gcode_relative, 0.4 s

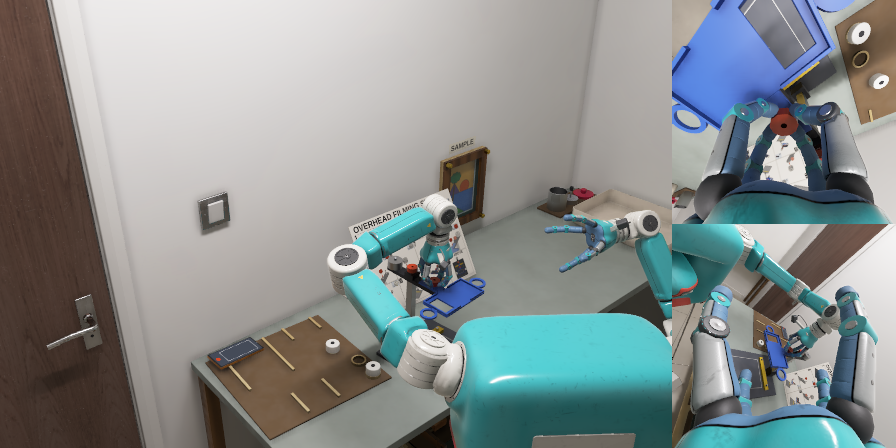R 391 -106 405, -28 96 -7, 96 28 1, 126, tips 0 -73 123, 72 0 123, 0 72 123, -72 0 123. L 491 192 242, 3 2 -100, -75 67 -1, 21, tips 0 17 122, 17 0 122, 0 -17 122, -17 0 122. Base. Camera -1064 450 1253, 88 0 -47, -1 -100 -3

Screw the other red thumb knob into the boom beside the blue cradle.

T2 G91 G1 X-0.1 Y0.0 Z0.8 A0.1 B0.2 C-4.2 S6.0
